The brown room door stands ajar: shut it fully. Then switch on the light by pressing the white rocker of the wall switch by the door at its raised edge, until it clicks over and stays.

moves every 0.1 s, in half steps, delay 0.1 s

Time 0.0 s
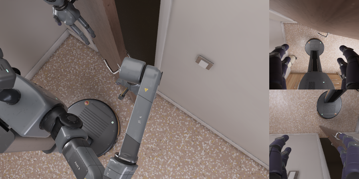C574 R485733315500600500419500559151t522413676i522587676m478587676r478413676e464683213 L415716386500600500581500441151t522588676i522412676m478412676r478588676e313670408

hold
Le504510508
Le509522517
Le513530523
Le514534524
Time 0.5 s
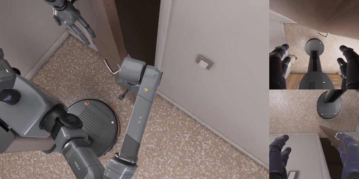C574 R485733315500600500419500559151t522413676i522587676m478587676r478413676e464683213 L415716386500600500581500441151t522588676i522412676m478412676r478588676e314674411

Le515534522
Le517534521
Le518534519
Le518534519
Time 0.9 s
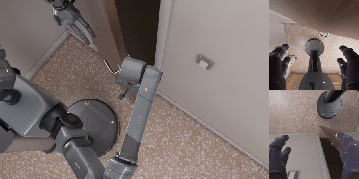C574 R485733316500600500419500559151t522413676i522587676m478587676r478413676e464683213 L415716386500600500581500441151t522588676i522412676m478412676r478588676e318681416

L500502500502502501500t500495500i500505500m500505500r500495500e518530516
L498510499506504502500t500488500i500512500m500512500r500488500e511516509
L497520498512510502500t500488500i500512500m500512500r500488500
L497532495520516501500t500491500i500511500m500511500r500489500
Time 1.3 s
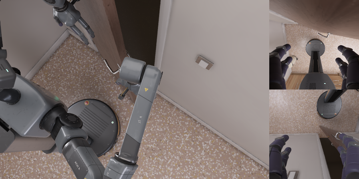C574 R485733316500600500419500559151t522413676i522587676m478587676r478413676e464683213 L414718386499600504579503438135t522577676i522423676m478423676r478577676e320685418

L495544493526520503500t500494500i500511500m500511500r500489500
L496548492529524502500t500495500i500511500m500511500r500489500
L498550493529524502500t500495500i500511500m500511500r500489500
L498550493529524502500t500493500i500511500m500511500r500489500
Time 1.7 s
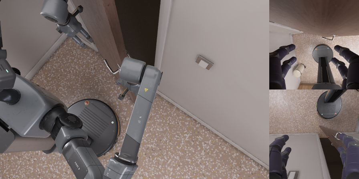C574 R485733315500600500419500559151t522413676i522587676m478587676r478413676e464683213 L414729385500597525567518428115t522570676i522436676m478436676r478564676e321684417

L499550494529524502500t500492500i500511500m500511500r500489500
L499550494528522504500t500492500i500510500m500510500r500490500
L499550494528522504500t500491500i500505500m500505500r500495500
L501550493529524502500t500491500i500504500m500504500r500496500e517486491
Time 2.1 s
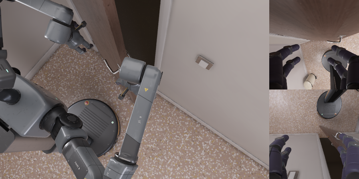C574 R485733316500600500419500559151t522413676i522587676m478587676r478413676e464683213 L414740385504589545553536423093t522560676i522447676m478447676r478553676e325683416

L501550493529524502500t500491500e519484489
L502550494529524502500t500497500i500511499m500511499r500489499
L501550496529524502500i500501500m500501500r500499500
L504552495529524502500t500496500i500505500m500505500r500495500
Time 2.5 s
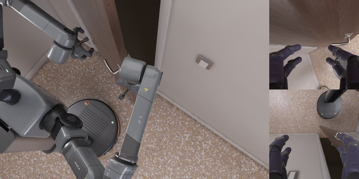C574 R485733315500600500419500559151t522413676i522587676m478587676r478413676e464683213 L415750384512577562538555425080t522553676i522454676m478454676r478546676e330680414

L504552495528522504500t500498499i500496500m500496500r500504500
L504550495528522504500t500498500i500497500m500497500r500503500
L505550497527524501500
L505550497527524501500
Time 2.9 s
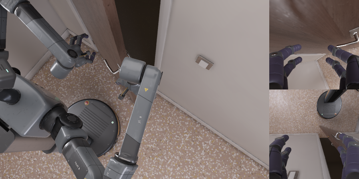C574 R485733316500600500419500559151t522413676i522587676m478587676r478413676e464683213 L416761384522563575524571434081t522551676i522450676m478450676r478550676e340679411

L505550497529524502500
L507550498528524504500
L508550499528524504500
L511550499529524502500
